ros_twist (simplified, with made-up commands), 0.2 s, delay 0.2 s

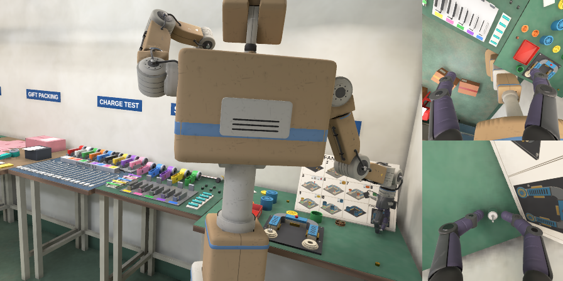R 167 -663 22, 0 0 -100, 50 -87 0, 30, tips 0 -23 146, 0 23 147. L 393 117 458, 0 0 -100, 0 -100 0, 126, tips 0 75 146, 0 -74 147. Base. Camera -856 207 558, 98 -12 -18, -11 -99 7

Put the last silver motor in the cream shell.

right_twist: {linear: {x: 0.000, y: 0.000, z: 0.000}, angular: {x: 0.00, y: 0.00, z: 0.00}}
right_gripper: {position: 0.017}
right_thumb: {thumb_x: 0.000, thumb_y: 0.011, thumb_z: 0.000}
right_index: {index_x: 0.000, index_y: -0.009, index_z: 0.000}
left_twist: {linear: {x: 0.000, y: 0.000, z: 0.000}, angular: {x: 0.00, y: 0.00, z: 0.00}}
left_gripper: {position: 0.126}
left_thumb: {thumb_x: 0.000, thumb_y: 0.000, thumb_z: 0.000}
left_index: {index_x: 0.000, index_y: 0.000, index_z: 0.000}
cmd_vel: {linear: {x: 0.000, y: 0.000}, angular: {z: 0.00}}
